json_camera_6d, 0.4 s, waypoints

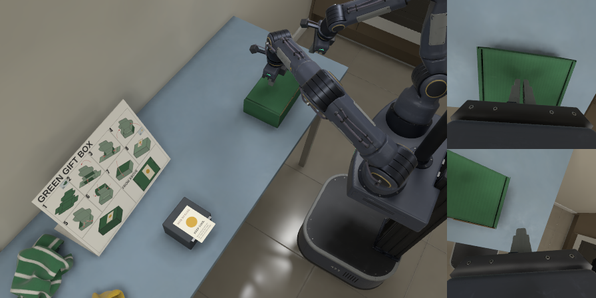R 346 -387 1555, -15 24 96, 15 -95 26, 0. L 186 -260 1531, 0 45 89, 48 -78 40, 6. Base. Camera 1284, 0 -53 -85
{"right": {"position": [0.346, -0.387, 1.555], "rotation": [-0.976, -0.187, -0.108, 0.154, -0.954, 0.258], "gripper": 0.000}, "left": {"position": [0.186, -0.260, 1.531], "rotation": [-0.875, -0.434, 0.214, 0.484, -0.780, 0.396], "gripper": 0.006}, "base": [0.000, 0.000, 0.000]}

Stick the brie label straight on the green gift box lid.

{"right": {"position": [0.347, -0.387, 1.554], "rotation": [-0.976, -0.187, -0.108, 0.154, -0.955, 0.255], "gripper": 0.003}, "left": {"position": [0.143, -0.196, 1.469], "rotation": [-0.951, -0.307, -0.049, 0.299, -0.947, 0.117], "gripper": 0.016}, "base": [0.000, 0.000, 0.000]}
